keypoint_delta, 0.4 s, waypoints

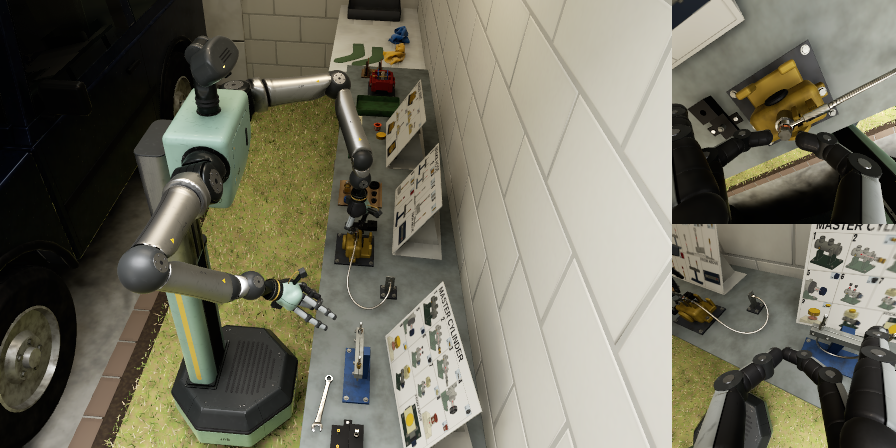R -21 1156 998, 75 58 32, 39 0 -92, 0, tips 0 -10 144, 23 93 137, 0 5 146, -23 91 138. L 116 1286 1460, 0 100 0, -62 0 -79, 23, tips 0 21 129, 23 -102 130, 0 -19 130, -23 -101 130. Base. Camera 1398, 2 65 76, 100 -3 0

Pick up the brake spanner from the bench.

Rt500501499i500503497m500497498r500500500 L497466496509500498490500500t500500500i500499500m500500500r500500500
